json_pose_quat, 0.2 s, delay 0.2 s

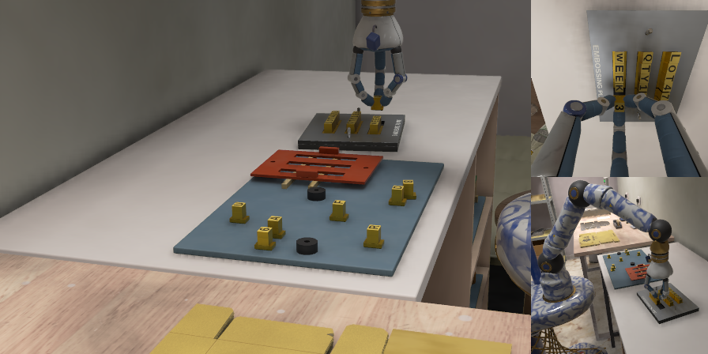R 468 -272 66, 0 0 -100, 92 -40 0, 12, tips 0 -14 146, 13 7 146, -10 6 144. Base. Camera 165 1185 395, 32 -90 -31, -94 -33 -3
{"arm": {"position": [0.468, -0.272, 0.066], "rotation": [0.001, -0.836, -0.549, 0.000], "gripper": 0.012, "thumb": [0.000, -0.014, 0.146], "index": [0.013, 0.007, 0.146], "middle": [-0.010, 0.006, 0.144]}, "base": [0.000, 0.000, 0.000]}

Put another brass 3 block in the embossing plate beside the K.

{"arm": {"position": [0.468, -0.273, 0.063], "rotation": [0.001, -0.836, -0.549, 0.001], "gripper": 0.000, "thumb": [0.000, -0.009, 0.144], "index": [0.009, 0.002, 0.144], "middle": [-0.008, 0.004, 0.143]}}
